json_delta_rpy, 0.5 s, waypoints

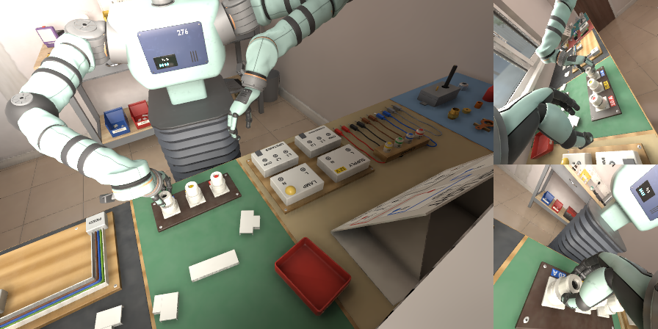R 449 -127 64, 0 0 -100, -97 25 0, 29, tips 11 18 104, 18 60 105, 3 60 105. L 382 124 173, 1 0 -100, -61 79 -1, 43, tips 12 -12 104, 18 -68 105, 4 -68 105. Base. Camera 946 19 584, -71 13 -69, 27 96 -9

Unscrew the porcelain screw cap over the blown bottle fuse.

{"right": {"position": {"x": 1.2, "y": -0.7, "z": 1.4}, "rotation": {"roll": -0.3, "pitch": -0.2, "yaw": 61.6}, "grip": 0.17, "thumb": {"thumb_x": 2.9, "thumb_y": 12.9, "thumb_z": -2.0}, "index": {"index_x": -0.1, "index_y": -10.2, "index_z": -2.0}, "middle": {"middle_x": 0.3, "middle_y": -4.5, "middle_z": -0.9}}, "left": {"position": {"x": -0.2, "y": 0.0, "z": 0.3}, "thumb": {"thumb_x": 0.1, "thumb_y": 0.3, "thumb_z": 0.0}, "index": {"index_x": 0.0, "index_y": -0.2, "index_z": 0.0}, "middle": {"middle_x": 0.0, "middle_y": -0.2, "middle_z": 0.0}}, "base": {"forward": -0.1, "left": 0.0, "turn_left": 0.0}}
